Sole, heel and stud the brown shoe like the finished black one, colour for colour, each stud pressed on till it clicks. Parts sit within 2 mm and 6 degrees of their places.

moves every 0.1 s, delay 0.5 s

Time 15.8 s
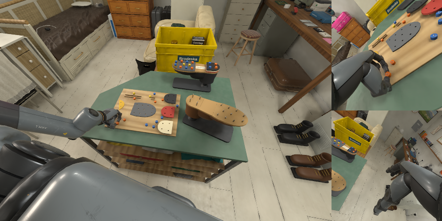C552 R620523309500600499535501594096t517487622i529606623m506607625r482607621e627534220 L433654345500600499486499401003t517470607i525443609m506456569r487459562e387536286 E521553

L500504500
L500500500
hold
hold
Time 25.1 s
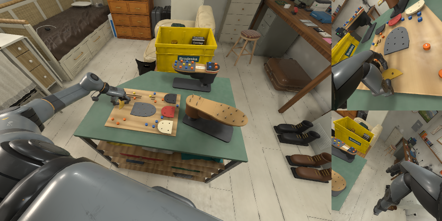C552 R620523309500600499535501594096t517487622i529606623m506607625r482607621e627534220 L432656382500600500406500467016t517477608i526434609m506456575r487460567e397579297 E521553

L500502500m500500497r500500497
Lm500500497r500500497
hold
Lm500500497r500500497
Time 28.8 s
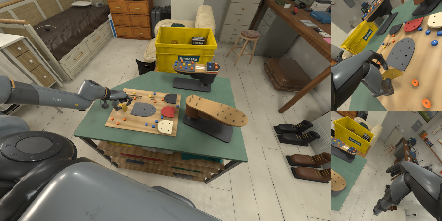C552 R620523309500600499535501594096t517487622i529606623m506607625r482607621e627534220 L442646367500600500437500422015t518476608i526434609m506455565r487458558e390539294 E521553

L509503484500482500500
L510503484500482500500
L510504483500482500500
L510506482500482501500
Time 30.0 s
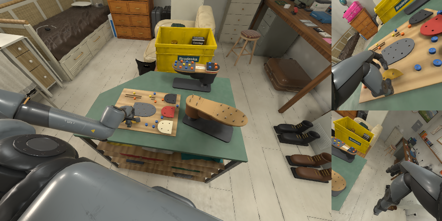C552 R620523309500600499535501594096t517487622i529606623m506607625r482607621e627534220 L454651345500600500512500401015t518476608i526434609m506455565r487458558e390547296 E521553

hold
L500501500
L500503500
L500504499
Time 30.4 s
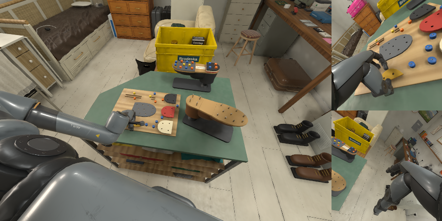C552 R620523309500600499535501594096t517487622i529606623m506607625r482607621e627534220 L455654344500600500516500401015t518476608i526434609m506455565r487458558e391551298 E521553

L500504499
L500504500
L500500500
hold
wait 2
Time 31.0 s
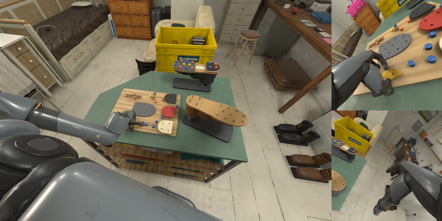C552 R620523309500600499535501594096t517487622i529606623m506607625r482607621e627534220 L455656344500600500515500401015t518476608i526434609m506455565r487458558e391552298 E521553

hold
hold
Lt500498499i500503499
Lt500499500i500501500
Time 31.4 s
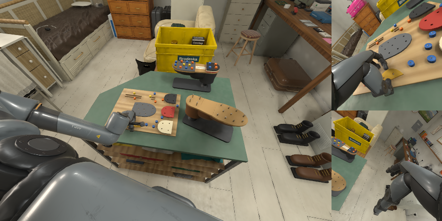C552 R620523309500600499535501594096t517487622i529606623m506607625r482607621e627534220 L455656344500600500515500401015t518476608i526434609m506455565r487458558e391552298 E521553

Lt500501500i500499500
Lt500502500i500498500
Lt500503500i500497500
Lt500506500i501493500m500501504r500501503
Lt500504500m500500506r500501505
Lt499502499m500501507r500501505
Lm500500505r500501505
Lm500500504
L500499500r500501503
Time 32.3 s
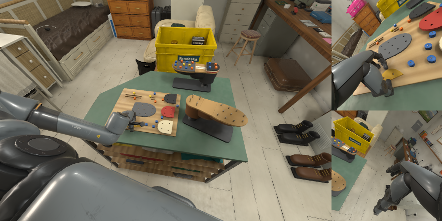C552 R620523309500600499535501594096t517487622i529606623m506607625r482607621e627534220 L455656344500600500515500401020t518479608i526430610m506456566r487458559e391552298 E521553

L500493500
L500487500r500500501
L499481500
L500478500
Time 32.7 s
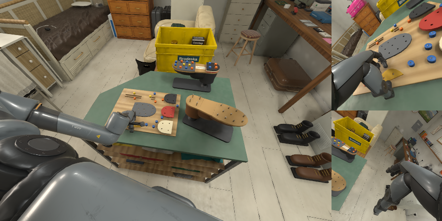C552 R620523309500600499535501594096t517487622i529606623m506607625r482607621e627534220 L455656344500600500515500401024t517481607i526426609m506456574r487460565e391552298 E521553

L500486500
hold
L500500500
hold
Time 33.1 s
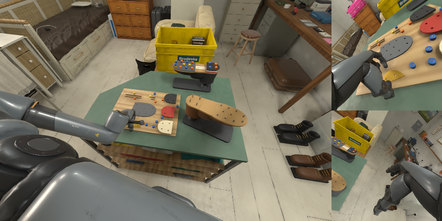C552 R620523309500600499535501594096t517487622i529606623m506607625r482607621e627534220 L455651344500600500515500401024t517481607i526426609m506456575r487460567e390548296 E521553

hold
Le498504497
Le497507495
Le497509494
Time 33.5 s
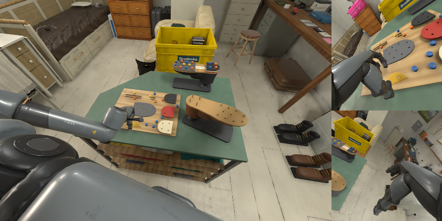C552 R620523309500600499535501594096t517487622i529606623m506607625r482607621e627534220 L455647344500600500515500401024t517481607i526426609m506456575r487460567e390546295 E521553

Le495510492
Le495512491
Le494512491
Le495514490
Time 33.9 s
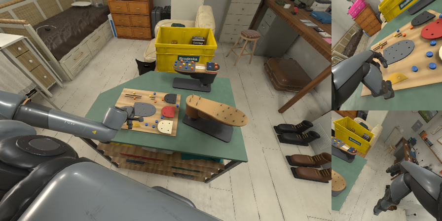C552 R620523309500600499535501594096t517487622i529606623m506607625r482607621e627534220 L455647344500600500515500401024t517481607i526426609m506456575r487460567e389547294 E521553

Le495515489
L500500500e496518488
Le495522484
Le496525482
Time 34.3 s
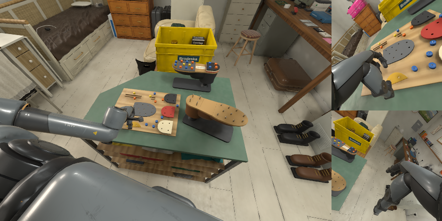C552 R620523309500600499535501594096t517487622i529606623m506607625r482607621e627534220 L455647344500600500515500401024t517481607i526426609m506456575r487460567e387552290 E521553

Le497528480
Le499532477
Le502535475
Le505537473
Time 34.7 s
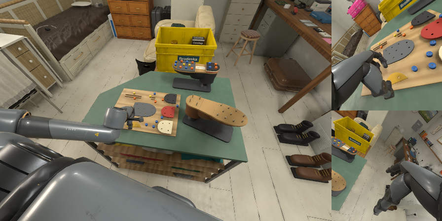C552 R620523309500600499535501594096t517487622i529606623m506607625r482607621e627534220 L455647344500600500515500401024t517481607i526426609m506456575r487460567e384560284 E521553

Le508538472
Le507525482
hold
hold
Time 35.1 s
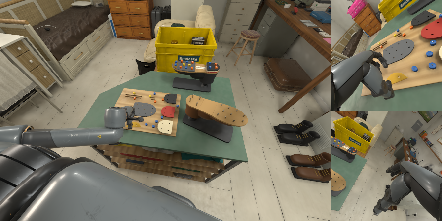C552 R620523309500600499535501594096t517487622i529606623m506607625r482607621e627534220 L455647344500600500515500401024t517481607i526426609m506456575r487460567e384573274 E521553

hold
Lt500501502i500497501m500500501
L500500499t500511510i501483505m500495514r500500507
Lt499528513i503467504m500469536r500488531
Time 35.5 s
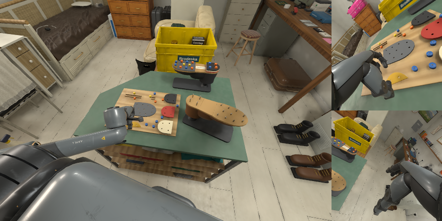C552 R620523309500600499535501594096t517487622i529606623m506607625r482607621e627534220 L455647344500600500515500401024t517481607i526426609m506456575r487460567e386583266 E521553

L500500500t499543505i504456498m500440537r496448547
Lt500545489i504462492m500427519r493420532
Lm500439497r493422505
Li501490495m500467491
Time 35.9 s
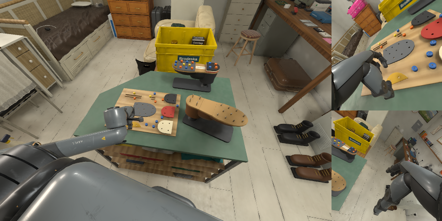C552 R620523309500600499535501594096t517487622i529606623m506607625r482607621e627534220 L455647344500600500515500401029t517484611i527421612m506456578r487460568e386583266 E521553

hold
Lr499495497
hold
L500496500t500495506i499504504m500504504r500504504
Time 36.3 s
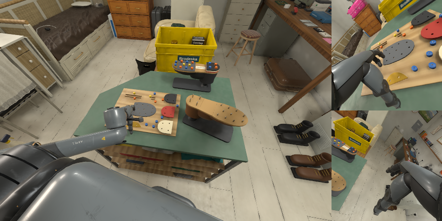C552 R620523309500600499535501594096t517487622i529606623m506607625r482607621e627534220 L455647344500600500515500401096t517526616i531374608m506382613r481387613e386583266 E521553

L501487502t500489509i499510509m500510509r501510508
L506483508500502500500t500489507i499512510m500512510r501512510
L516486522500507500500t500488505i498513509m500512509r501512509
L523493534500511501500i498514509m500513508r501512508
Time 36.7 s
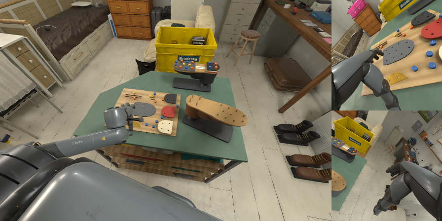C552 R620523309500600499535501594096t517487622i529606623m506607625r482607621e627534220 L455647344500600500515500401096t517536607i532370606m506369607r480370604e386583266 E521553

L526500539501514501500t500494503i499513507m500512507r501512507
L524504536501514500500t500498501i499513506m500512505r501512504
L521506530501511499500t500499500i499506502m500505502r501505502e514506525
L516508523501508499500t500498501i500502501m500504500r500504500
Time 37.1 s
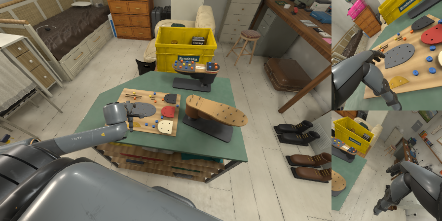C552 R620523309500600499535501594096t517487622i529606623m506607625r482607621e627534220 L458641349500600500511500401096t517524616i530382617m506381618r481382614e387583272 E521553

L511510516500505500500t500495503i500502501m500503500r500503500
L506509509500502500500t500494503m500501500
Lt500496501i500505501m500502500
L500501500t500497501i500501500
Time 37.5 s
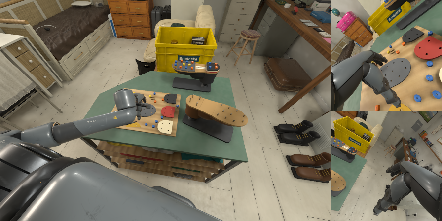C552 R620523309500600499535501594096t517487622i529606623m506607625r482607621e627534220 L470643365500600501490501401096t517517620i529397624m506395625r482395621e394587285 E521553

Lt500498501i500499500m500501500
Lt500497501
L500501500
L501503501
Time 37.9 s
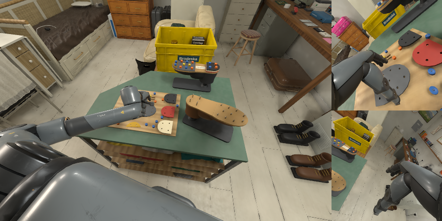C552 R620523309500600499535501594096t517487622i529606623m506607625r482607621e627534220 L472646369499600501486501401096t517512622i528399625m506397625r482398621e397589288 E521553

L501505501500501499500
L500505500
L500506500
L501505501
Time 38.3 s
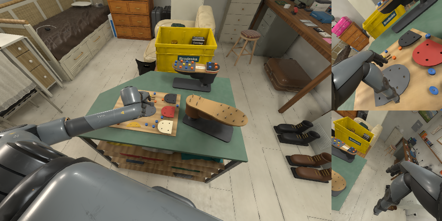C552 R620523309500600499535501594096t517487622i529606623m506607625r482607621e627534220 L472646369500600501487501401094t517509623i529398625m506398624r482398621e397589288 E521553

L501505501
L500506500
L499506500
L499505500
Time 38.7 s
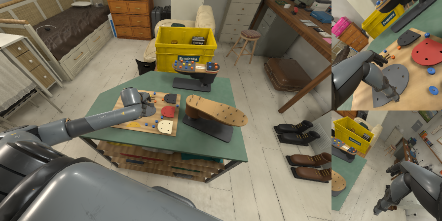C552 R620523309500600499535501594096t517487622i529606623m506607625r482607621e627534220 L472648369500600501486501401094t517508623i529398625m506398624r482398621e397590288 E521553

L500505500
L500506499t499500500
L500500500
hold
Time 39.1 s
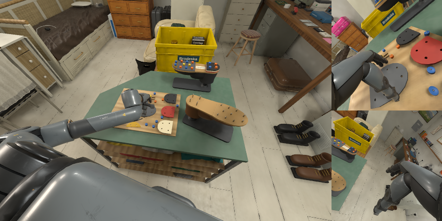C552 R620523309500600499535501594096t517487622i529606623m506607625r482607621e627534220 L472651369501600501486501401093t517508623i529398625m506398624r482398621e398591288 E521553

Lt500497501m500501500
Lt500499500
hold
hold
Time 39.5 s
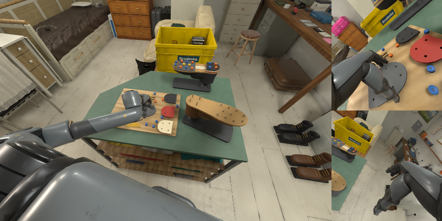C552 R620523309500600499535501594096t517487622i529606623m506607625r482607621e627534220 L472652369500600501486501401096t517510623i529398625m506397624r482398621e398592288 E521553

L500497499
L500494500t500499501
hold
L499499503
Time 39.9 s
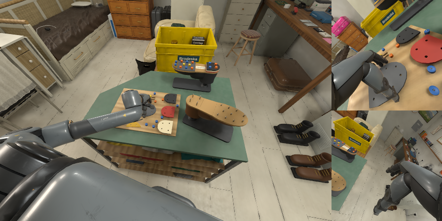C552 R620523309500600499535501594096t517487622i529606623m506607625r482607621e627534220 L472651370500600501486501401094t517509623i529398625m506398624r482398621e398592288 E521553

L499503503t501500500
L500505501t500501500
hold
hold
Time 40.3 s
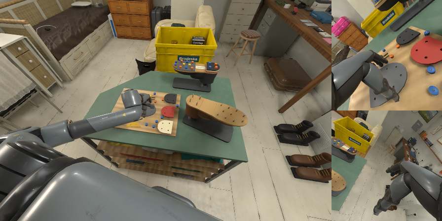C552 R620523309500600499535501594096t517487622i529606623m506607625r482607621e627534220 L472650369501600501486501401093t517508623i529398625m506398624r482398621e398591288 E521553

hold
hold
L500501500t500499500
hold
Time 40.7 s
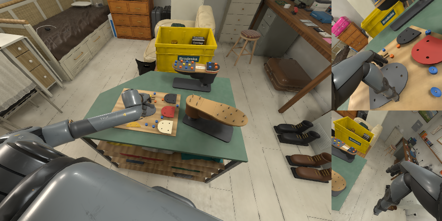C552 R620523309500600499535501594096t517487622i529606623m506607625r482607621e627534220 L472651370501600501486501401094t517509623i529398625m506398624r482398621e399592288 E521553

hold
L500501500t500501500
Lt499500500
hold
L500501500t500499500
hold
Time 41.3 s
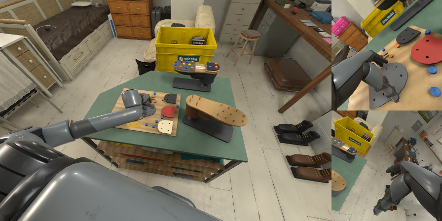C552 R620523309500600499535501594096t517487622i529606623m506607625r482607621e627534220 L472651370500600501486501401094t517508623i529398625m506398624r482398621e399592288 E521553

L500501500
L500502500t500498501
hold
L500502500t501497501
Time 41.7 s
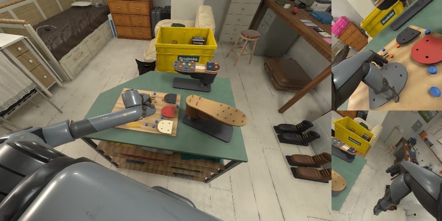C552 R620523309500600499535501594096t517487622i529606623m506607625r482607621e627534220 L472651370500600501486501401095t516509623i529398625m506398624r482398621e399592288 E521553

L497502501
L493502501
L487503502t500497501
L482502502t500497501
L479502502
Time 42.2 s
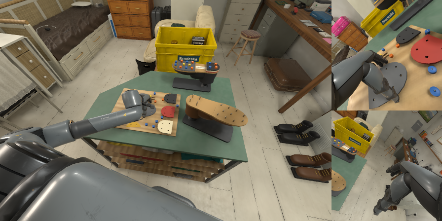C552 R620523309500600499535501594096t517487622i529606623m506607625r482607621e627534220 L472652370500600501486501401095t516510623i529398625m506398624r482398621e399592288 E521553

L478503502t499496501m500502501
L477503502t499497501r500502500
L477503502t499495502i500503501m500503501r500505500
L476503502t499493501i500504501m500504500
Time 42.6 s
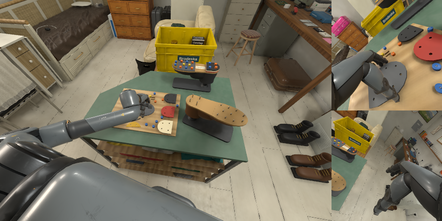C552 R620523309500600499535501594096t517487622i529606623m506607625r482607621e627534220 L468652371501600501486501401095t517509623i529398625m506397624r482398621e396590286 E521553

L476503502
L476503503t500494502
L476503503
L477503502t500495502i500502501m500503501
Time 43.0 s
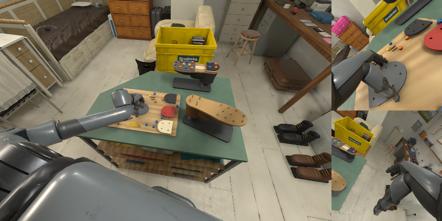C552 R620523309500600499535501594096t517487622i529606623m506607625r482607621e627534220 L459652372501600502486502401095t517509623i529398625m506396624r483400621e392585283 E521553

L477503502t500496501i500501500
L476503502t500497501i500501500m500502501
L476503502t500493502i500503501m500503501
L476503502
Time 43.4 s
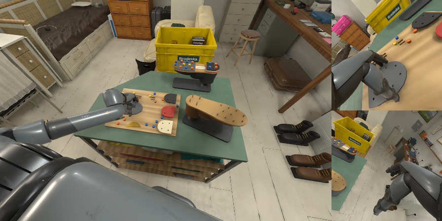C552 R620523309500600499535501594096t517487622i529606623m506607625r482607621e627534220 L449652373501600502486502401095t517509623i529399625m506397624r483403621e388580281 E521553

L477503502t499493502
L479503502m500504500
L481504501
L484504501
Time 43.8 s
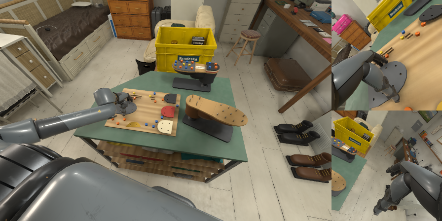C552 R620523309500600499535501594096t517487622i529606623m506607625r482607621e627534220 L439652373501600502486502401095t518509623i529398625m506397624r483403621e386576279 E521553

L488503501
L492503500
L495503500
hold
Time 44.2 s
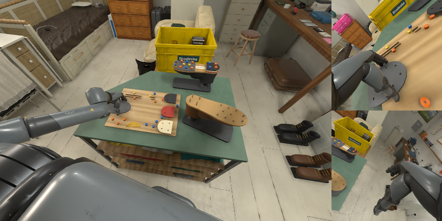C552 R620523309500600499535501594096t517487622i529606623m506607625r482607621e627534220 L431652374501600502486502401094t517509623i529399625m506397624r483403621e384571277 E521553

hold
hold
L499496500500500500500
L499492500
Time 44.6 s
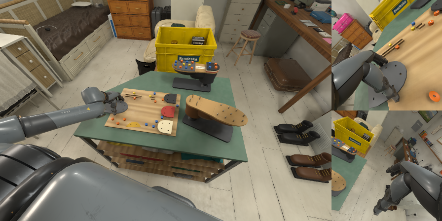C552 R620523309500600499535501594096t517487622i529606623m506607625r482607621e627534220 L428652375501600502486502401094t517509623i529399625m506397624r483403621e383570277 E521553

L499494500r500501500
Lt500504499i500498499m500499500r500495500
hold
Li500497499
Li501495498m500499500
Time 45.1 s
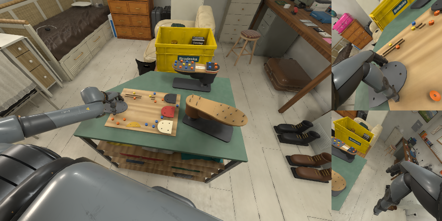C552 R620523309500600499535501594096t517487622i529606623m506607625r482607621e627534220 L428651374501600502486502401089t517505624i528400626m506399624r483403621e383568277 E521553

hold
L500497500t500504499i501493498m500496500r500496500
L499490500t500509496i501488495m500490498r499491498
L495484501500500499500t500511495i501486494m500489497r499489497
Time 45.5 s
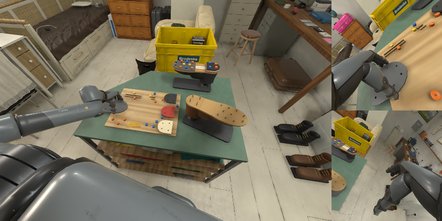C552 R620523309500600499535501594096t517487622i529606623m506607625r482607621e627534220 L428650374501600502486502401089t517507624i528403626m506399624r483399621e383567277 E521553

L484483504502499497500i501491495m500492497
L475488506503499496500i501493496
L474500506503499496500i501494497r500499499
L479509505502499497500
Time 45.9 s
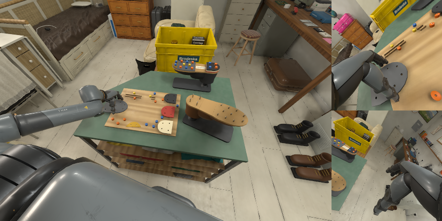C552 R620523309500600499535501594096t517487622i529606623m506607625r482607621e627534220 L427648374501600502486502401096t517511622i529397624m506394624r482394620e383565276 E521553

L488512503501499498500
L496511501501500499500
L499507500
hold
